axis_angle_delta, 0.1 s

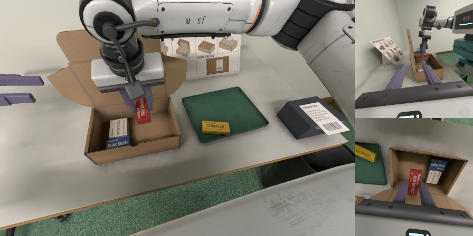R 447 -3 918, 25 -2 -97, 6 100 0, 35. L 521 253 982, -5 -98 -18, -100 5 0, 56. Base. Head -16 52. Camera 142 -20 1233, 59 -17 -79, -27 -96 0

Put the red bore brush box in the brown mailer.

right position: 0.3 1.9 -0.4; rotation: 0.71 -0.57 0.42 0.6; gripper: 3.3
left position: 0.0 0.0 0.0
base: 0.0 0.0 0.0
